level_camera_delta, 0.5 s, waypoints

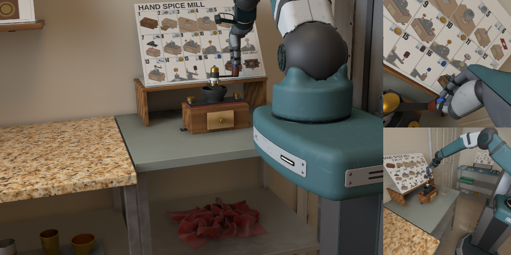R 134 230 1546, -3 100 2, -3 -2 100, 6, tips 16 35 124, 21 58 125, 4 55 124. Base. Camera 1273, -1 28 96, 100 5 0

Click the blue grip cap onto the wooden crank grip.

R499498499499499500494t502518494i499488495m501497499 B500500500
